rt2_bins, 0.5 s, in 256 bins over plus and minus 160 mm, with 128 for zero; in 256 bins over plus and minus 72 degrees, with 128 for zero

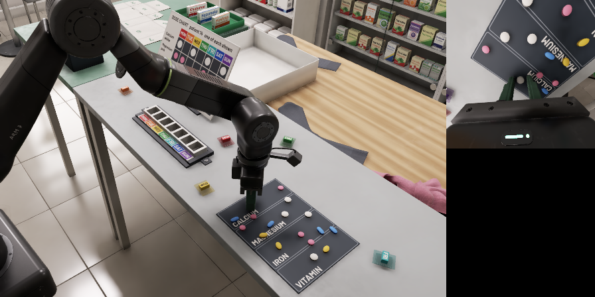R 593 -288 18, 0 0 -100, -78 -63 0, 26. Base. Camera 80 -722 729, 54 55 -64, 71 -70 -1

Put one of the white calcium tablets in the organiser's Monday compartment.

0 128 128 127 128 128 128 226 128 128 128
